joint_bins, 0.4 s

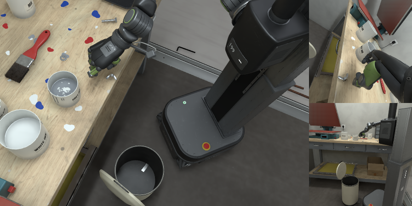R joints 131 48 47 109 72 47 -128, 558 -112 931, 12 -12 -98, 97 24 9, 23, tips 18 24 97, 20 77 98, 6 50 71, -12 46 64, -26 44 58. Torso joints 709. Camera 674 350 1736, -26 -34 -90, -91 39 12

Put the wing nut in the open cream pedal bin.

137 140 119 142 122 110 72 70 128 128 128 128 128 128 128 128 128 128 128 128 128 128 128 128
